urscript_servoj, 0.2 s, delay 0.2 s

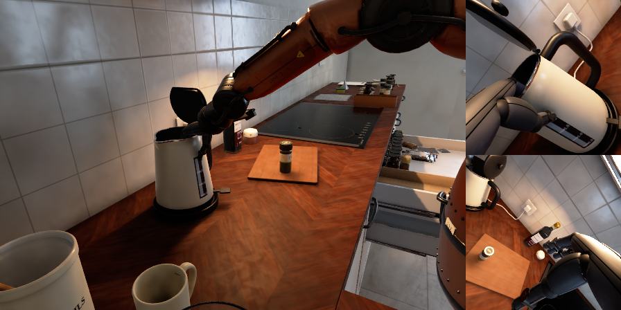R joints -20 11 -9 100 -35 39 26, 515 -168 419, 0 0 -100, 100 0 0, 81, tips 13 -10 103, 18 89 104, 3 90 105, -11 90 102. L joints 5 63 -4 59 9 11 -29, 738 192 160, 19 -8 -98, -97 13 -20, 0, tips 13 -34 104, 18 -44 105, 3 -42 104, -11 -49 102. Torso joints 286. Camera 306 717 422, 49 -79 -37, -86 -52 -5
servoj([-0.3406, 0.1904, -0.1536, 1.7418, -0.6041, 0.6885, 0.4519]) # right
rq_move(0) # right
set_thumb([0.013, -0.010, 0.103]) # right
set_index([0.018, 0.089, 0.104]) # right
set_middle([0.003, 0.090, 0.105]) # right
set_ring([-0.011, 0.090, 0.102]) # right
servoj([0.0880, 1.0984, -0.0622, 1.0255, 0.1539, 0.1848, -0.5097]) # left
rq_move(255) # left
set_thumb([0.013, -0.034, 0.104]) # left
set_index([0.018, -0.044, 0.105]) # left
set_middle([0.003, -0.042, 0.104]) # left
set_ring([-0.011, -0.049, 0.102]) # left
set_torso([0.286])

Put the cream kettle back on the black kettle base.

servoj([0.0904, 1.1036, -0.0576, 1.0254, 0.1536, 0.1784, -0.5124]) # left
rq_move(241) # left
set_thumb([0.013, -0.029, 0.104]) # left
set_index([0.018, -0.049, 0.105]) # left
set_middle([0.003, -0.047, 0.105]) # left
set_ring([-0.011, -0.053, 0.103]) # left
